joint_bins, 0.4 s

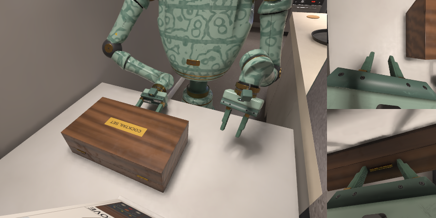R joints 37 32 -108 104 -13 -113 -27, 376 -136 71, 98 -3 -21, 4 100 2, 85. L joints 7 12 -10 123 57 -122 45, 416 206 137, 42 -12 -90, -27 -96 0, 40. Torso joints 459. Base. Camera 876 184 584, -70 -32 -64, -38 92 -5

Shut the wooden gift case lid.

121 131 129 136 125 120 127 196 128 128 128 128 128 128 128 94 128 128 128 128
